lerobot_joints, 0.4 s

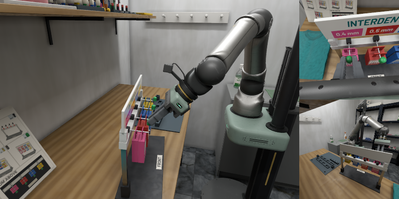R joints -71 33 -7 83 -47 46 84, 433 556 286, 70 12 -71, 17 -99 0, 14. Torso joints 518. Base. Camera 302 1076 573, 24 -89 -38, -96 -27 1
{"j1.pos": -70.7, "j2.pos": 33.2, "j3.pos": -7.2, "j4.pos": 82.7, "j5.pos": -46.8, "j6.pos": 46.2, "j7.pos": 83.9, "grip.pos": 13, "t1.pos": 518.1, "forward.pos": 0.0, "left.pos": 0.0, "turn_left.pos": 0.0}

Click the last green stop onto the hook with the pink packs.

{"j1.pos": -71.3, "j2.pos": 33.9, "j3.pos": -8.1, "j4.pos": 84.2, "j5.pos": -48.1, "j6.pos": 44.7, "j7.pos": 85.8, "grip.pos": 0, "t1.pos": 518.1, "forward.pos": 0.0, "left.pos": 0.0, "turn_left.pos": 0.0}
